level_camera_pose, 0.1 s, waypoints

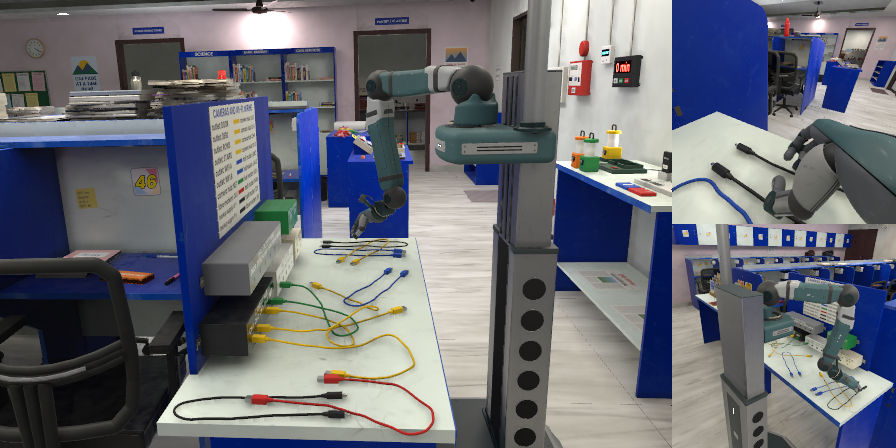R 40 514 1864, -59 81 -3, -5 0 100, 15, tips 17 26 106, 17 68 108, 6 43 74. Base. Camera 546, -1 24 97, 100 3 0
R510629716441581497495500600015t500500500i500500500m500500500 B500500500

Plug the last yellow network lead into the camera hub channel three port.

R505631720442581497494500600010t501502500i500496500
